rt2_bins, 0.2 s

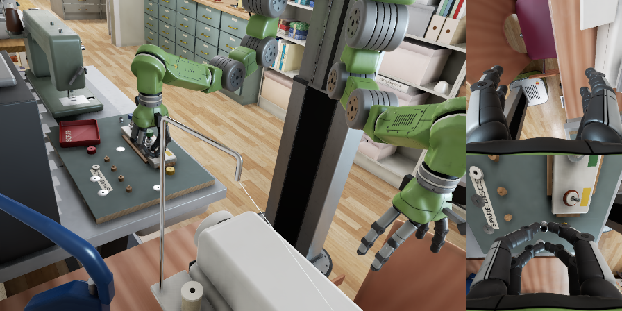R 521 -106 102, -1 0 -100, -100 2 1, 8, tips 18 -12 146, 18 12 146, -18 6 144, -18 -6 144. L 333 527 181, 0 0 -100, 96 -28 0, 126, tips 18 74 147, 18 -74 147, -18 -74 147, -18 74 147. Base. Camera 904 659 625, -58 -63 -52, -78 61 12

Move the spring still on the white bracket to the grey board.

0 138 136 104 128 128 128 255 128 128 128 128 128 128 128 128 128 128 128 128 128 128 128 128 128 128 0 128 128 128 128 128 128 128 128 128 128 128 128 128 128 128
